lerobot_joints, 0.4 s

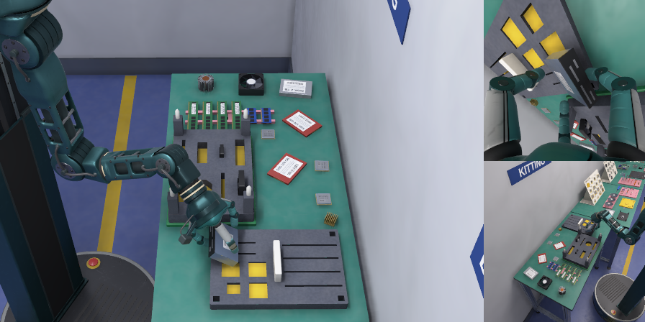R joints -6 1 113 -22 -64 -131, 507 25 76, 34 16 -93, -78 60 -19, 73, tips 0 -45 152, 39 22 152, -39 22 152. Torso joints 731. Base. Camera 933 -882 1351, -27 65 -71, 92 40 1
{"j1.pos": -5.8, "j2.pos": 0.7, "j3.pos": 112.6, "j4.pos": -22.0, "j5.pos": -63.8, "j6.pos": -130.7, "grip.pos": 49, "thumb_x.pos": 0.0, "thumb_y.pos": -44.8, "thumb_z.pos": 152.3, "index_x.pos": 38.9, "index_y.pos": 22.5, "index_z.pos": 152.5, "middle_x.pos": -38.7, "middle_y.pos": 22.3, "middle_z.pos": 152.2, "t1.pos": 730.9, "forward.pos": 0.0, "left.pos": 0.0, "turn_left.pos": 0.0}

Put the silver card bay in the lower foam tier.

{"j1.pos": -9.9, "j2.pos": 14.6, "j3.pos": 101.5, "j4.pos": -26.2, "j5.pos": -81.0, "j6.pos": -136.5, "grip.pos": 49, "thumb_x.pos": 0.0, "thumb_y.pos": -44.5, "thumb_z.pos": 152.7, "index_x.pos": 37.1, "index_y.pos": 21.5, "index_z.pos": 152.4, "middle_x.pos": -38.6, "middle_y.pos": 22.7, "middle_z.pos": 152.1, "t1.pos": 730.9, "forward.pos": -0.1, "left.pos": 0.0, "turn_left.pos": 0.0}
